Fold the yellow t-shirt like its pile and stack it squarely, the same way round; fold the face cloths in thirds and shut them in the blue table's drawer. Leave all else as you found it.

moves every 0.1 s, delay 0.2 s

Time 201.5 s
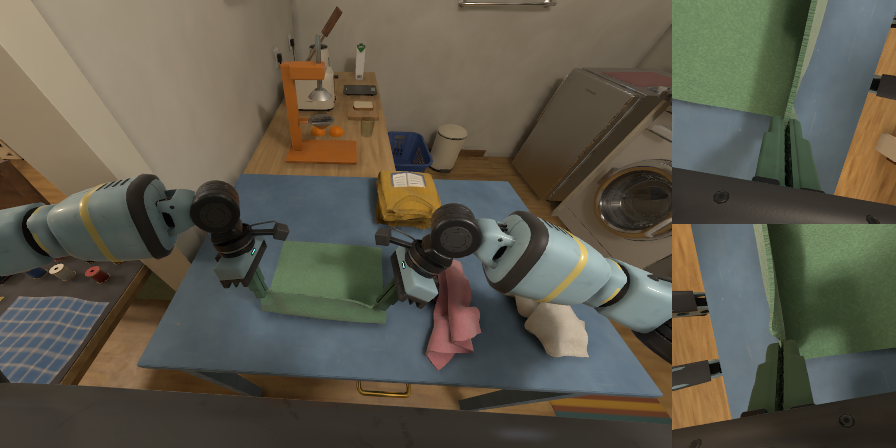C548 R522618299456588479505525597003e614575273 L460619305516595474495474404002e383556284 E503548

R501505514495500500500 L501504517495500500500
R501505514495500500500 L501505516495500500500
R501506513495500500500 L501506515496500500500
R501509511495501501500 L500508513495500501500
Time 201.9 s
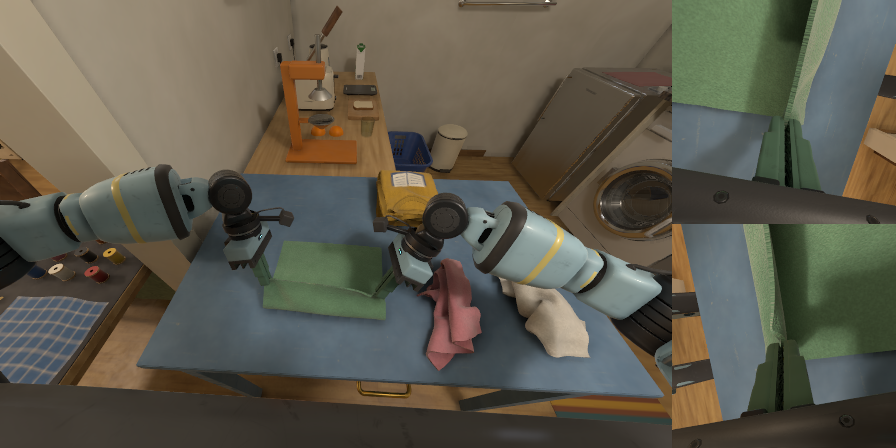C548 R522619305456586472505533594003e610575276 L461620312516593466495466406002e388556288 E503548

R500509509494500501500 L500509511495500501500
R501509509495500500500 L501509510495500500500
R500509507495500500500 L501509509495500500500
R500510505495500500500 L500510506495500500500
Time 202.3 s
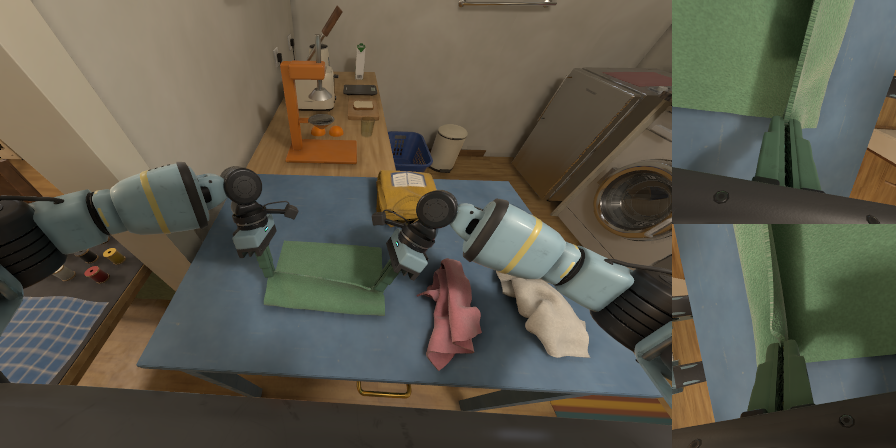C548 R523622310455583465505541591003e605577278 L461623318515590459495459409002e394558292 E503548

R500511503495500500500 L500511504495500501500
R501510503495500500500 L500510504495500501500
R501506502 L501506503
hold
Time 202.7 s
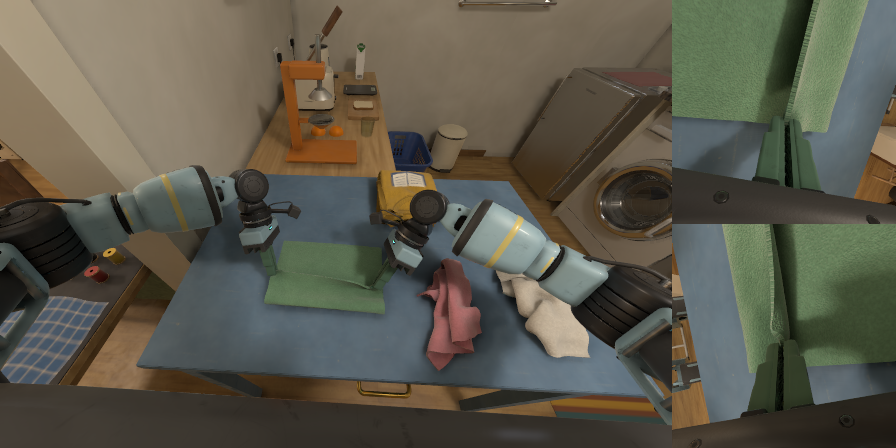C548 R523626313455580459505547588003e601579280 L461628321515587452495452412002e400561294 E503548

hold
hold
hold
R500500501502500499510 L500499500502500500510
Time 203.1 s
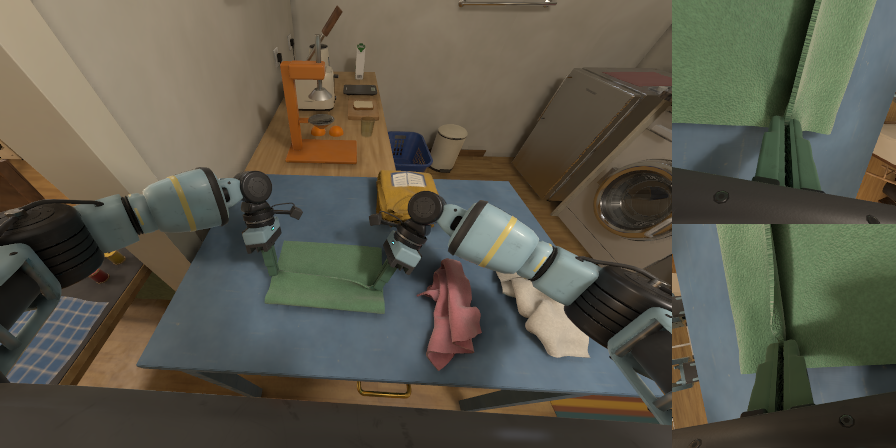C548 R523628314455579457505550587003e600579280 L462629321514585450495450413002e402562295 E503548

R500499501504499497500 L500499501505500501511
R500498501506498496500 L500499501506501501500
R500498502506498496507 L500499501506501501507
R500499502506498496500e501492503 L499499502506500501500
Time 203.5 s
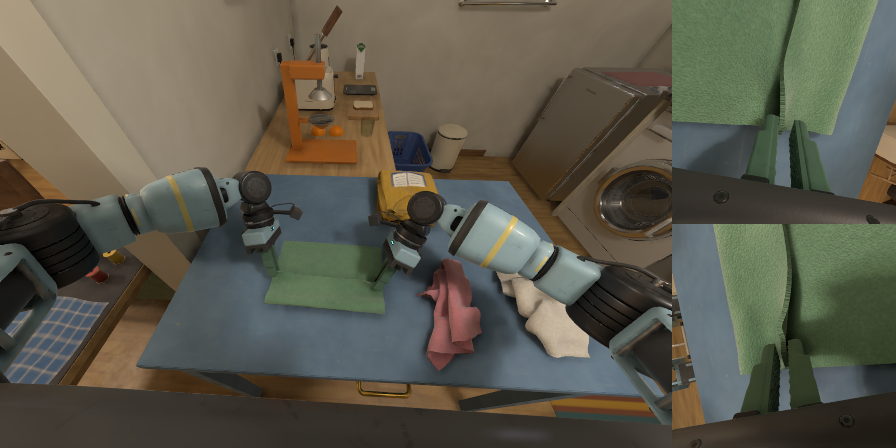C548 R523628314457581460505547588013e600579280 L462629321514587453495453412013e400562294 E503548

R500499503506498496503 L500498503506500501500
R501499508506498495500 L501499507507501502500
R502500513506498493500 L502500512508501502505
R502501516507498492500 L502500515508501502500e505493504
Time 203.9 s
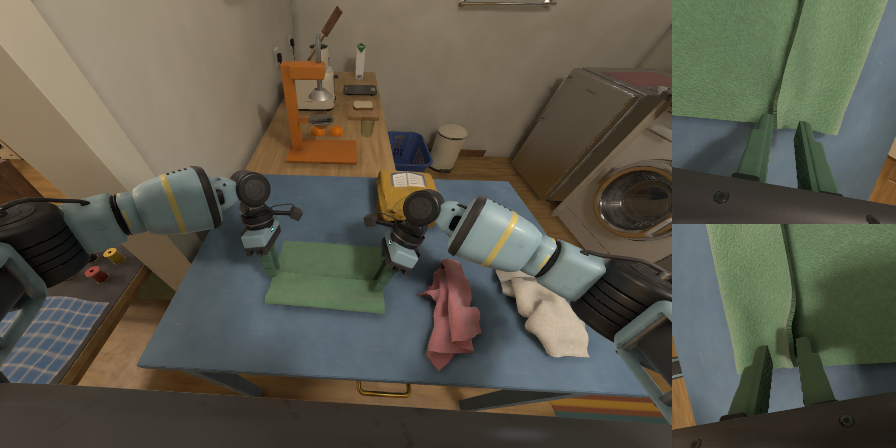C548 R523627315464587466505538592023e601576281 L461629322512591461495462408020e398560294 E503548

R502501517507498492505 L502500515507501503500
R502500517507498492500 L502500515507501503500
R502501516507498493500 L502501515507501502504
R502500517505499493500 L502500516506501502500
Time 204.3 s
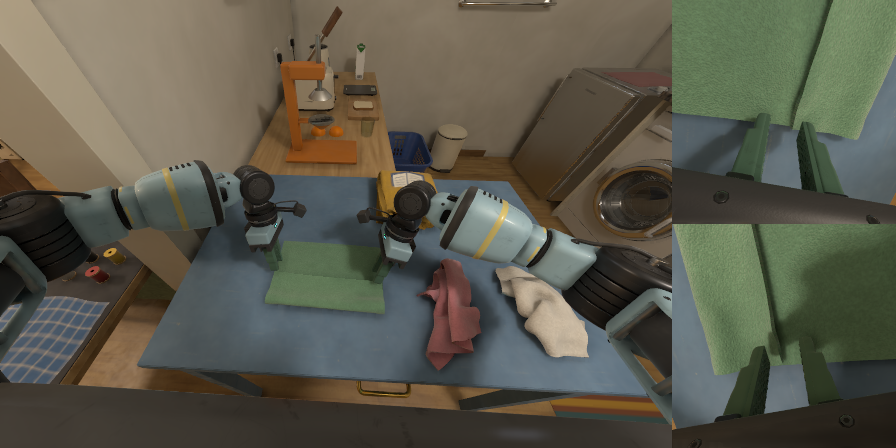C548 R524628321475593475506528596028e597573285 L462629329508596472495473404025e400558295 E503548

R502500518503500493503 L504500517505501502500
R502499519503500494500 L504500518504501502500
R502500518503500494500 L504500518503501502500
R502500518503500494500 L504500517503502502500
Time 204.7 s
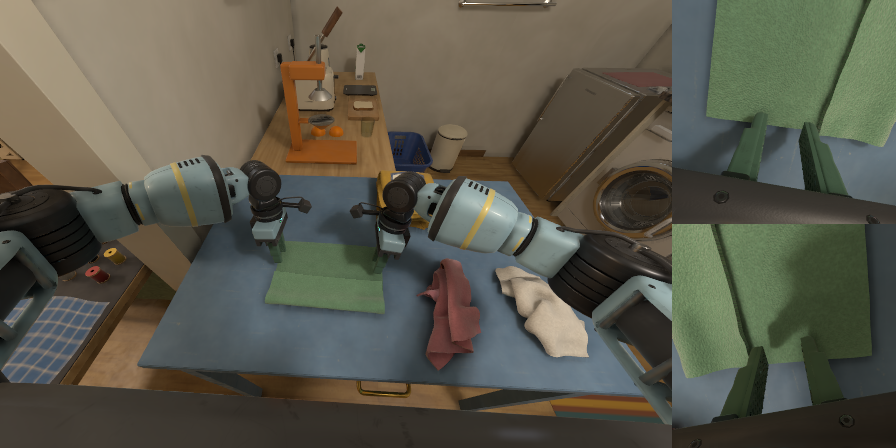C548 R524628328484597481506520598031e591570289 L463629334505598480494480402029e404557297 E503548

R502500518503500494500 L504500517503502502504
R502500518502500494500 L503500517503501502500
R503499517502500495503 L503501516503501502500
R502501511502500497500 L502503510502501501500
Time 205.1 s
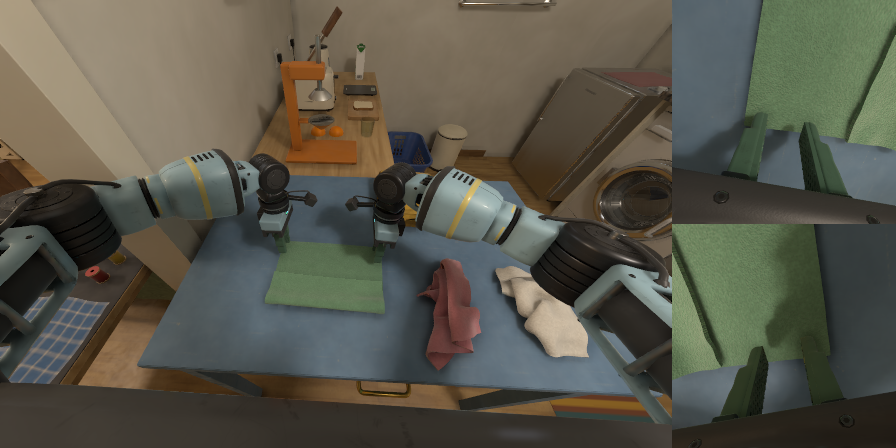C548 R525628337494599486508515599031e585567292 L465629343501599485492485401033e410557299 E503548

R500505504 L501504503
R500506500 L500505500
R500505499 L500505500e501499501
R500505500 L500506500
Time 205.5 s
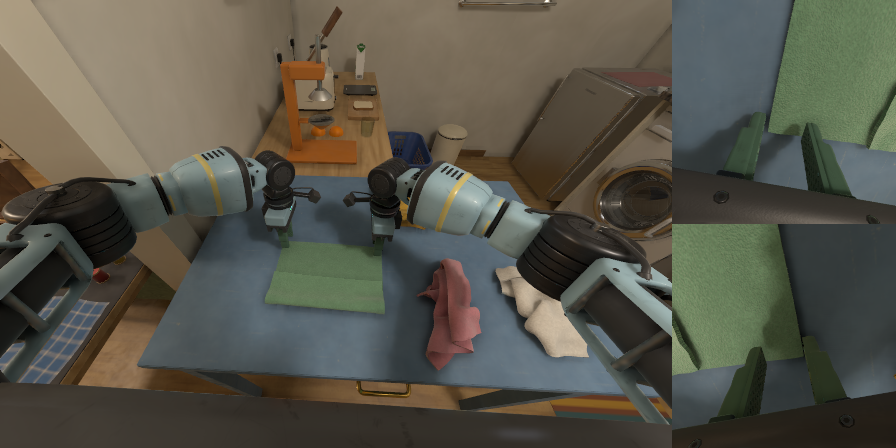C548 R526629342499599488509512599034e580566293 L466630348499599487491487401033e414558300 E503548

R500506500 L501505500
R500505500 L501505500
R500505500e499498501 L500505500
hold
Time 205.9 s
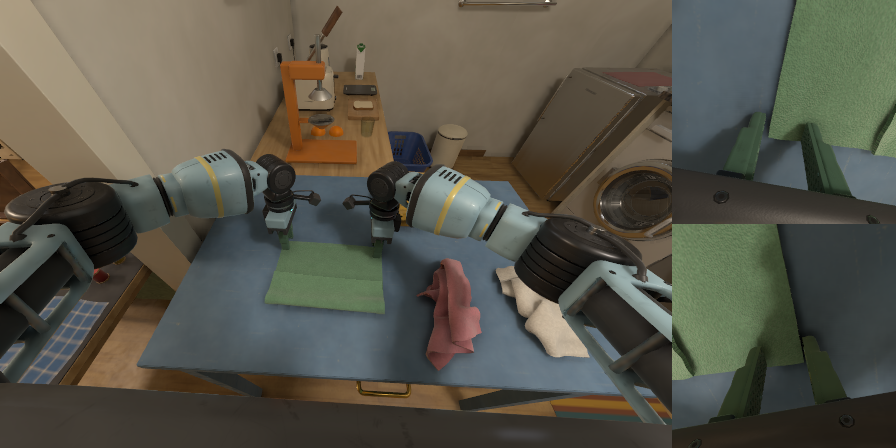C548 R526631342499599488509512599034e580568293 L466633348499599488491488401033e414558300 E503548

hold
hold
L500501501
R500502500500500500494 L500501500500500500495
R500502499499500500500
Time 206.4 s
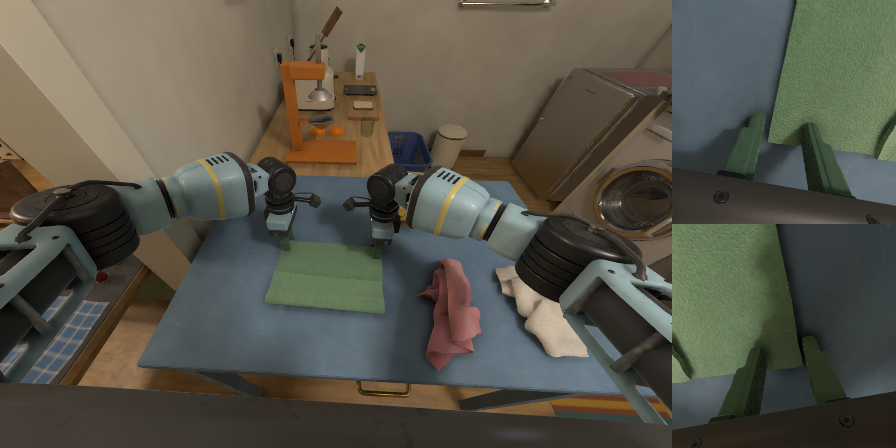C548 R526632342499599488509512599033e580567293 L466634348499599488491488401033e415559301 E503548

R500502498499500500490 L499500499500500500495
R500501497499500500500
R500501497499500500495 L500500498499500500495
hold
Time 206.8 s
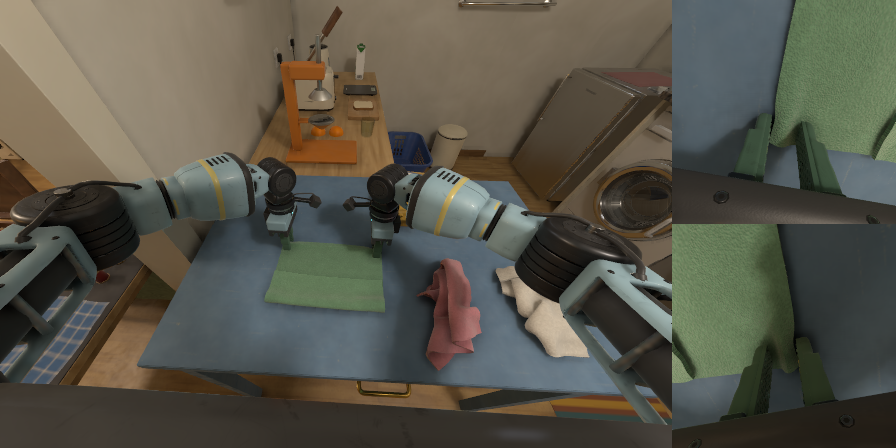C548 R526632342499599488509512599023e580567293 L466634347499599488491488401023e414559300 E503548

R500501498499500500495 L500501498499500500495
L500501498
R500501498499500500496 L500500498499500500496
R500501498 L500500498
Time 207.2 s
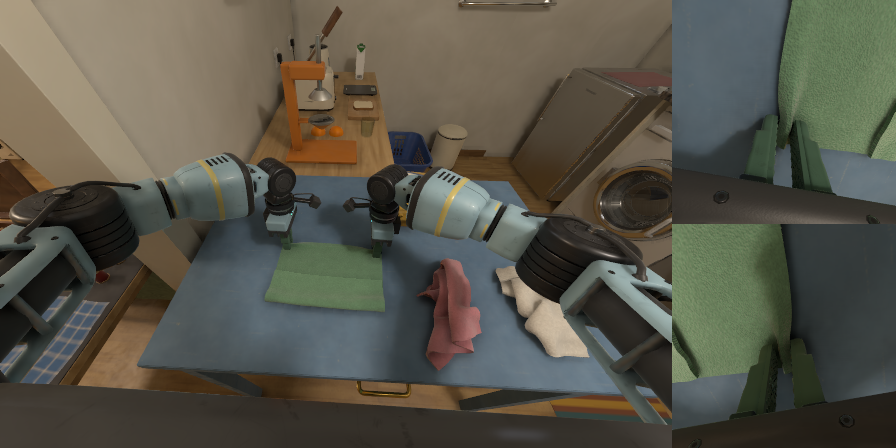C548 R526632341499599487509513599013e580567293 L466634347499599486491486401013e414559300 E503548

R500501498499500500497 L500500498500500500497
R500501498
R499501498 L500501499499500500500
R500501498499500500500 L500501498
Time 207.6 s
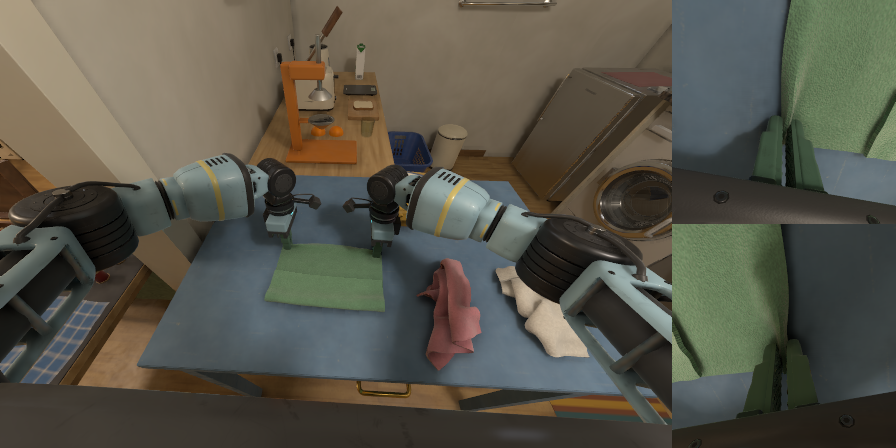C548 R526632340499599485509515599007e580567293 L466634346499599486491486401005e414559300 E503548

R500501498 L500500498
R500501498 L499500498499500500490
hold
L500500500
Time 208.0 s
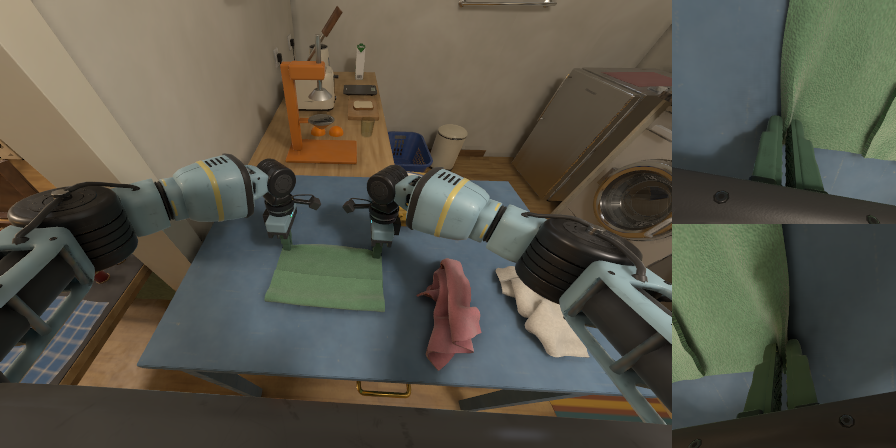C548 R526632339499599484509516598006e580567293 L466634345499599485491485402005e414559300 E503548

R500500499
hold
hold
hold
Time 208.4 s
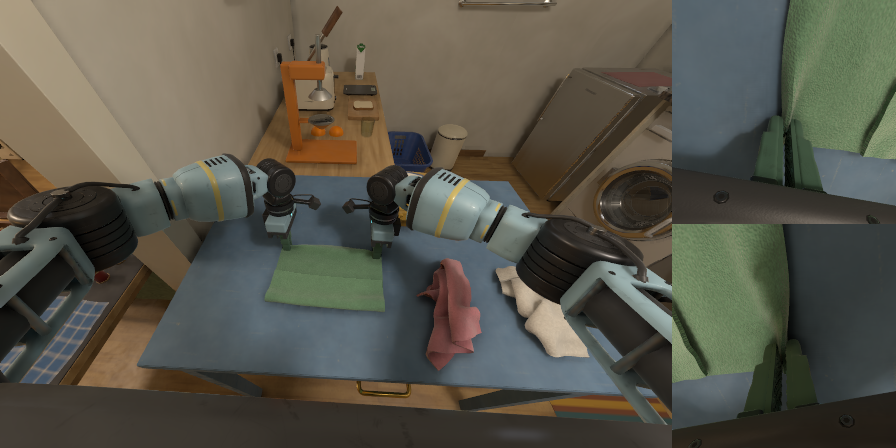C548 R526632339499599484509516598006e581567293 L466634345499599484491484402004e414559300 E503548

R501496499502500500500 L500495499503500500500
R500492498504500499500 L500490497505500500500
R500489498505500499490 L499487497505500500500
R499489497505500500500 L499488497505500500500
R500489496505500500500 L500489496505500500500
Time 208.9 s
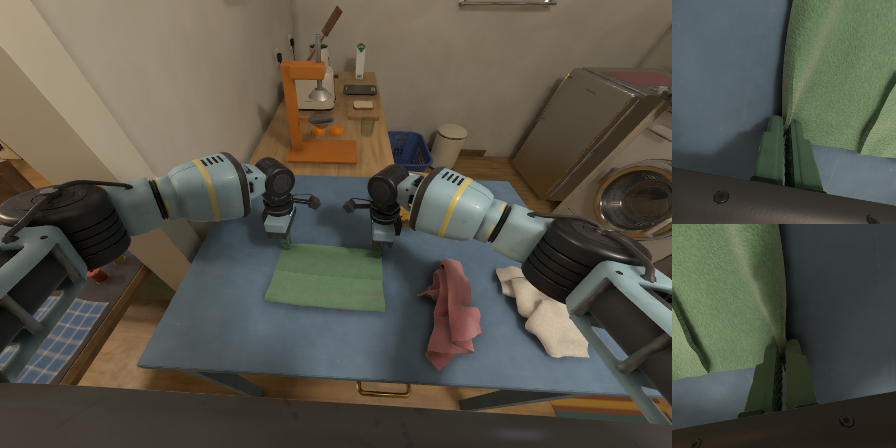C548 R526630338499599487509513599005e583567292 L466632344499599488491488401004e411558299 E503548

R499490495505500500500 L500490495505500500500
R499490495506500500500 L499490494505500499500
R499490493506500500500 L499491493505500499500
R499491492505500500500 L499492492505500500500
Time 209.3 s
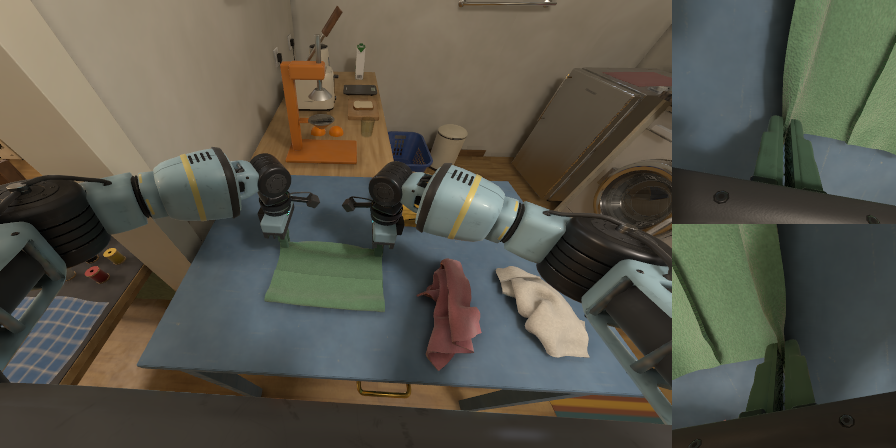C548 R526625337500600495509505599004e587565292 L466627343499600496491496400004e406555298 E503548

R499492491505500500500 L500492490505500500500e489491496
R499492490505500499500 L499492490505500500500
R500493490505500499500 L499493490505500500500
R499494489505500499500 L499494489505500500500
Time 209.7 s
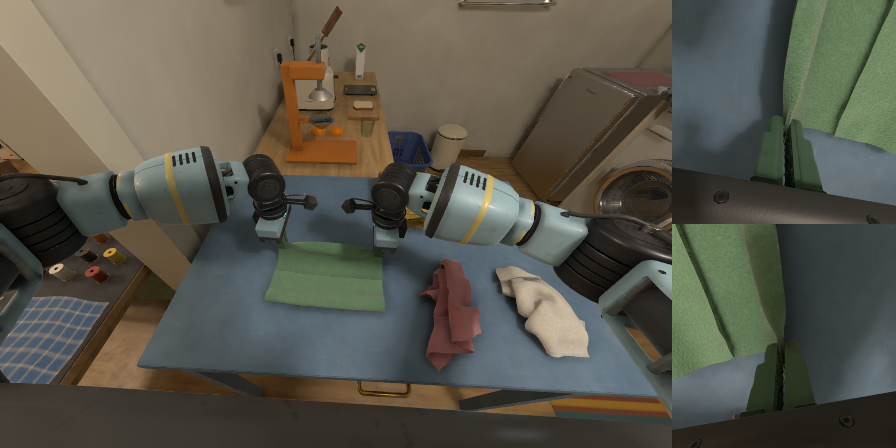C548 R525621333500600504509496600004e592564290 L466623339500600504491504400004e401552296 E503548

R499495489505500500500 L499495489505500500500
R499495488505500500500 L498496488505500499500
R499496488505500500500 L499496487505500499500
R499496488505500499500 L499497488505500500500
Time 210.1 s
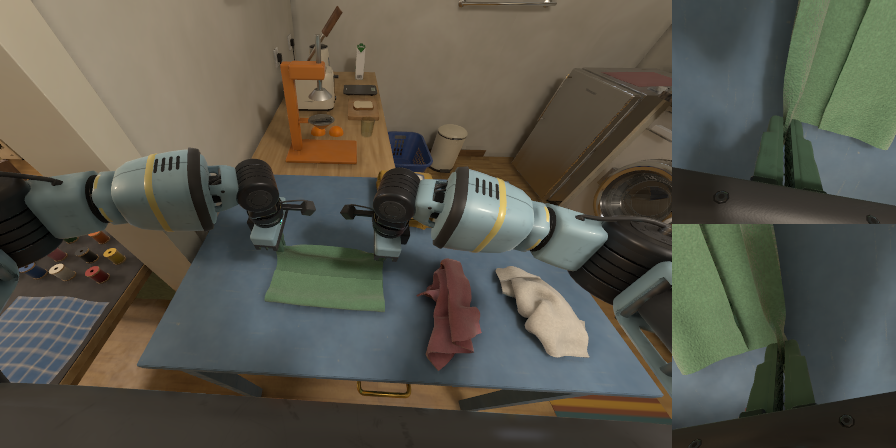C548 R525618328501599512509488599004e595563289 L465620334500599512491512401004e396550294 E503548

R498498487505500499500 L499498488505500500500
R498499487505500500500e505497498 L499499487505500500500
R499499487505500500500 L499499487505500500500
R499499488505500500500 L498500488505500500500
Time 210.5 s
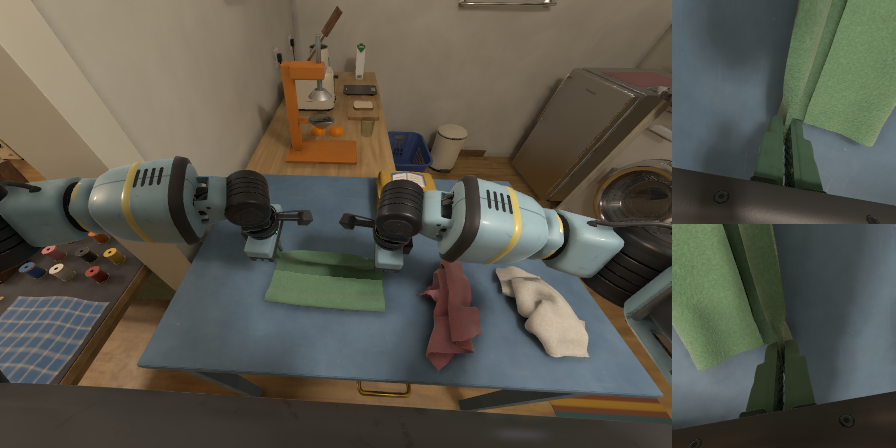C548 R524617323501598519509481598004e598563288 L465618329501598519491519402004e392549292 E503548

R499501488505500500500 L498502488505500500500
R499502488505500499500 L499503488505500500500
R499503487506500499500 L499503488506500500500
R498505485508500499500 L498505485508500500500
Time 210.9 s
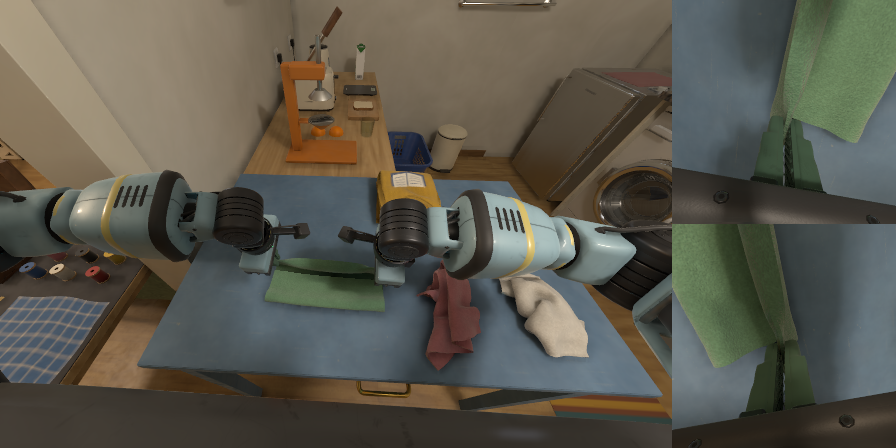C548 R524617317501596527509473596004e600563287 L464618323501596527491527404004e389550290 E503548

R499508483509500499500 L498509483509500500500
R499511483510500499500 L498512484510500499500e497509496
R499513486510500499500 L499513487511500499500
R499515491510500499500 L499515491511500500500
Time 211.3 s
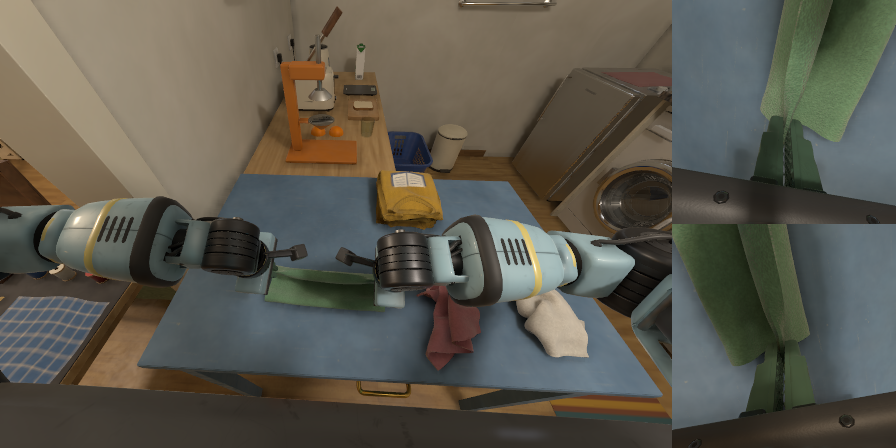C548 R523619311502593537509463592004e600566286 L463621317502593537491537408004e387553288 E503548

R499514495510500500500 L500514495510500500500
R499509497506500500500 L500509497
R500503499 L500503499502500500500
hold
